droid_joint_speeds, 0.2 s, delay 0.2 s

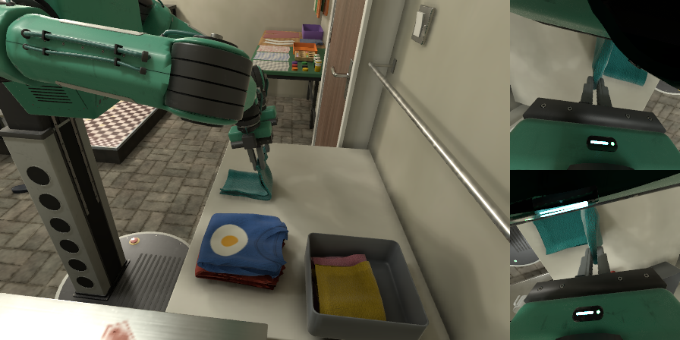R joints 89 17 -113 110 65 -71 12, 504 -8 109, 25 -1 -97, 97 -2 25, 10. L joints 53 34 -72 117 48 -89 -16, 512 85 113, 25 -11 -96, -97 0 -26, 8. Torso joints 685. Base. Camera 561 -734 571, -8 83 -55, 99 11 3

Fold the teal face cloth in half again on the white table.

[-0.06, -0.04, 0.07, -0.43, 0.40, 0.01, -0.50, 0.95, 0.09, -0.13, 0.07, -0.49, 0.35, 0.01, -0.32, 0.96, -0.002, 0.000, 0.000, 0.00]
